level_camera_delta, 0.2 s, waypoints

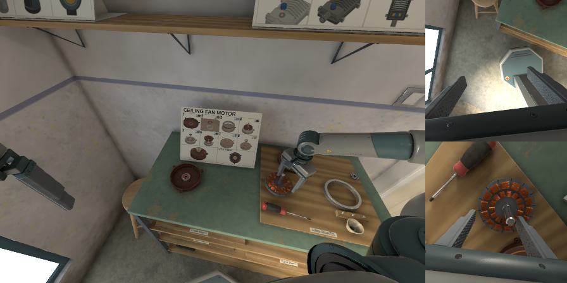R 348 662 403, 3 100 1, -43 0 90, 85. L -359 316 124, 0 100 0, 96 0 29, 128. Base. Camera 1593, 0 70 71, 100 0 0

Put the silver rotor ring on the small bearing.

R570499491500500501500 L500500500500500500500 B500500500
